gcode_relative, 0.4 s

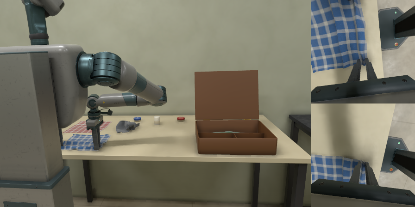R 386 -37 16, 0 2 -100, -100 0 0, 18. L 384 186 16, 0 -2 -100, -100 -1 0, 18. Base. Camera -785 -544 535, 96 14 -23, 13 -99 -4

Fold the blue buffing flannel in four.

T1 G91 G1 X-7.2 Y-0.3 Z-1.0 A-0.1 B0.1 C0.0 S25.3
T2 G91 G1 X-7.5 Y0.2 Z-3.7 A-0.1 B0.1 C0.0 S25.8
